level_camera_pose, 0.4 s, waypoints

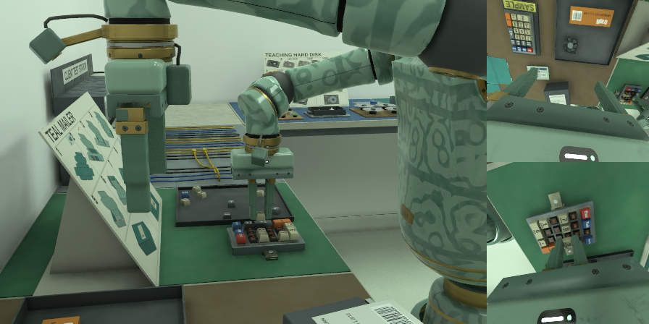R 32 347 882, -2 100 0, -99 -1 -14, 18. L -96 152 478, 0 100 0, -3 0 100, 110. Base. Camera 408, 0 27 96, 100 0 0
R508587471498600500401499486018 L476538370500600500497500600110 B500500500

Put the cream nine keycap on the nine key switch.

R508588470499600500401499486013
